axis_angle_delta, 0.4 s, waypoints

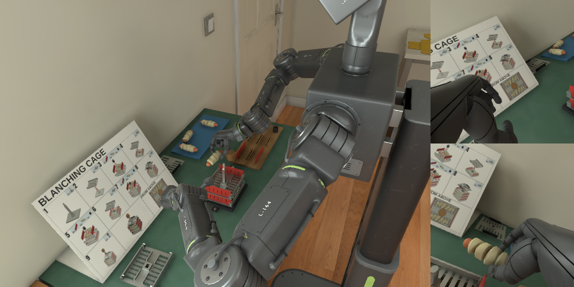R 452 -61 125, 21 27 -94, 97 -14 18, 14, tips 12 21 104, 12 57 105, 5 38 53, -8 36 47, -18 35 43. L 448 203 132, 7 -36 -93, -97 17 -14, 19, tips 14 -18 91, 14 -61 92, 5 -37 62, -8 -34 55, -18 -33 50. Base. Camera 15 759 855, 38 -71 -59, -90 -44 -5

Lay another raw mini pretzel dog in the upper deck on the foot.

right position: -2.5 4.5 -1.9; rotation: 0.04 0.05 1.00 8.8; gripper: 0.0; thumb: 0.1 1.2 -0.3; index: 0.2 -1.2 -0.3; middle: 0.0 0.0 0.0; ring: 0.0 0.0 0.0; little: 0.0 0.0 0.0
left position: 0.0 0.0 0.0; thumb: 0.0 0.0 0.0; index: 0.0 0.0 0.0; middle: 0.0 0.0 0.0; ring: 0.0 0.0 0.0; little: 0.0 0.0 0.0
base: 0.0 0.0 0.0
